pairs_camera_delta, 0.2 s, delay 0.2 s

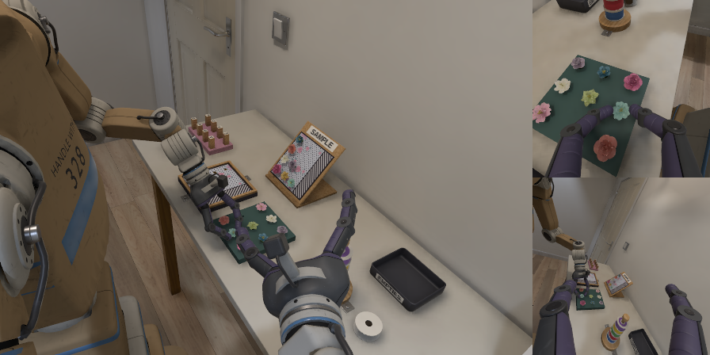R 37 52 510, -4 -54 84, 92 -34 -18, 126, tips 0 -74 146, 0 74 147. L -84 129 966, 50 85 19, -55 48 -68, 22, tips 0 19 146, 0 -19 146. Base. Camera 718, 5 -80 -60

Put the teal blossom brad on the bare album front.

R: position x=+0 y=+0 z=+0 rotation rx=+0.0 ry=+0.0 rz=-0.1 | L: position x=+0 y=-5 z=-4 grip=-15 thumb thumb_x=+0 thumb_y=-3 thumb_z=-1 index index_x=+0 index_y=+2 index_z=-1 | base forward=+0 left=+0 turn_left=+0.0
